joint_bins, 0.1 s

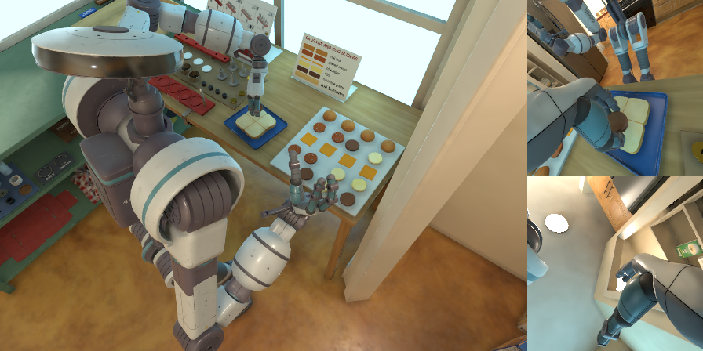R joints -14 13 2 139 32 66 58, 280 -287 1310, 24 34 91, -17 -91 39, 119, tips 21 -14 152, 30 130 154, 6 130 154. L joints 95 57 -107 96 123 -73 -106, 544 279 918, 0 -2 -100, 68 73 -1, 47, tips 21 -24 153, 34 -91 155, 9 -92 154. Torso joints 547. Base. Camera -77 -603 1998, 32 45 -83, 77 -64 -5

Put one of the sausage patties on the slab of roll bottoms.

128 128 128 128 128 128 128 255 128 128 128 128 128 128 128 128 128 128 128 129 127 128 127 127 96 128 128 128 128 128 128 127 129 128 128 128 128 128
